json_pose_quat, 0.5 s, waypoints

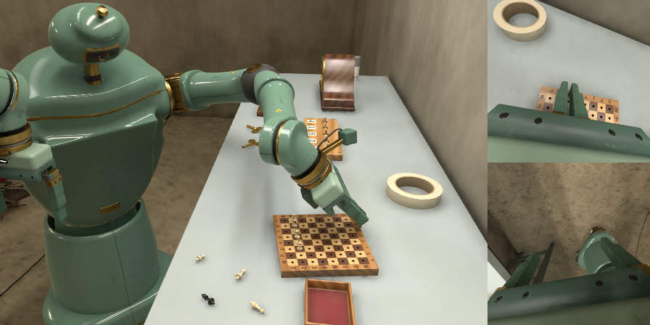R 486 -226 883, 0 0 -100, -77 -64 0, 110. L 809 259 843, 40 56 -72, 81 -58 0, 6. Camera 1190 -291 1283, -71 53 -46, 60 80 -1
{"right": {"position": [0.486, -0.226, 0.883], "rotation": [0.002, 0.906, -0.423, 0.000], "gripper": 0.110}, "left": {"position": [0.809, 0.259, 0.843], "rotation": [0.172, -0.826, -0.422, -0.332], "gripper": 0.006}}

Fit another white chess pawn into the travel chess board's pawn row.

{"left": {"position": [0.808, 0.257, 0.851], "rotation": [0.163, -0.833, -0.426, -0.313], "gripper": 0.007}}
